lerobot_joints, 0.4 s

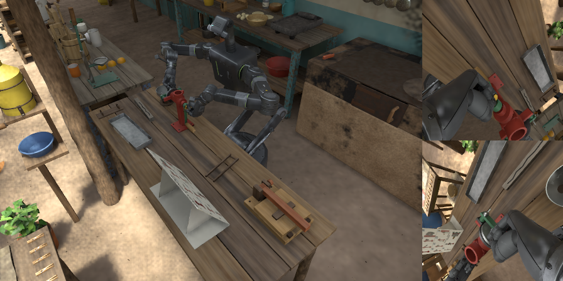R joints 92 59 -68 131 -101 61 -20, 456 -74 233, 23 94 -24, 46 -32 -83, 0, tips 21 44 80, 17 47 124, 6 44 75, -10 40 66, -22 39 60. L joints 112 63 -95 120 -76 56 -33, 471 119 198, 18 -94 -30, -21 -34 92, 0, tips 21 -44 81, 17 -52 126, 6 -44 75, -10 -40 67, -23 -39 60. Torso joints 185. Base. Camera 1101 1326 1171, -40 -62 -67, -81 58 -5
{"right_j1.pos": 92.1, "right_j2.pos": 58.6, "right_j3.pos": -68.1, "right_j4.pos": 130.8, "right_j5.pos": -100.6, "right_j6.pos": 61.4, "right_j7.pos": -20.0, "right_grip.pos": 0, "right_thumb_x.pos": 21.0, "right_thumb_y.pos": 44.1, "right_thumb_z.pos": 80.2, "right_index_x.pos": 17.2, "right_index_y.pos": 47.4, "right_index_z.pos": 124.4, "right_middle_x.pos": 6.0, "right_middle_y.pos": 43.5, "right_middle_z.pos": 74.7, "right_ring_x.pos": -9.7, "right_ring_y.pos": 40.4, "right_ring_z.pos": 65.8, "right_little_x.pos": -21.9, "right_little_y.pos": 38.5, "right_little_z.pos": 60.1, "left_j1.pos": 112.1, "left_j2.pos": 63.4, "left_j3.pos": -94.8, "left_j4.pos": 120.1, "left_j5.pos": -76.3, "left_j6.pos": 56.0, "left_j7.pos": -33.4, "left_grip.pos": 0, "left_thumb_x.pos": 20.8, "left_thumb_y.pos": -44.3, "left_thumb_z.pos": 80.6, "left_index_x.pos": 16.6, "left_index_y.pos": -52.4, "left_index_z.pos": 125.8, "left_middle_x.pos": 6.0, "left_middle_y.pos": -43.6, "left_middle_z.pos": 74.6, "left_ring_x.pos": -10.1, "left_ring_y.pos": -40.4, "left_ring_z.pos": 66.5, "left_little_x.pos": -22.5, "left_little_y.pos": -39.0, "left_little_z.pos": 59.9, "t1.pos": 185.0, "forward.pos": 0.0, "left.pos": 0.0, "turn_left.pos": 0.0}

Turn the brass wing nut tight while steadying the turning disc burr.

{"right_j1.pos": 92.1, "right_j2.pos": 58.1, "right_j3.pos": -68.2, "right_j4.pos": 130.9, "right_j5.pos": -100.8, "right_j6.pos": 61.3, "right_j7.pos": -19.6, "right_grip.pos": 0, "right_thumb_x.pos": 21.0, "right_thumb_y.pos": 44.3, "right_thumb_z.pos": 80.3, "right_index_x.pos": 16.4, "right_index_y.pos": 50.8, "right_index_z.pos": 125.5, "right_middle_x.pos": 6.0, "right_middle_y.pos": 43.5, "right_middle_z.pos": 74.6, "right_ring_x.pos": -9.7, "right_ring_y.pos": 40.4, "right_ring_z.pos": 65.7, "right_little_x.pos": -22.4, "right_little_y.pos": 38.6, "right_little_z.pos": 60.8, "left_j1.pos": 114.4, "left_j2.pos": 64.8, "left_j3.pos": -92.7, "left_j4.pos": 122.6, "left_j5.pos": -74.7, "left_j6.pos": 58.5, "left_j7.pos": -31.3, "left_grip.pos": 0, "left_thumb_x.pos": 20.7, "left_thumb_y.pos": -44.4, "left_thumb_z.pos": 80.6, "left_index_x.pos": 17.1, "left_index_y.pos": -47.3, "left_index_z.pos": 124.2, "left_middle_x.pos": 6.0, "left_middle_y.pos": -43.5, "left_middle_z.pos": 74.5, "left_ring_x.pos": -10.1, "left_ring_y.pos": -40.4, "left_ring_z.pos": 66.4, "left_little_x.pos": -22.6, "left_little_y.pos": -38.2, "left_little_z.pos": 59.4, "t1.pos": 185.1, "forward.pos": 0.1, "left.pos": 0.0, "turn_left.pos": 0.0}
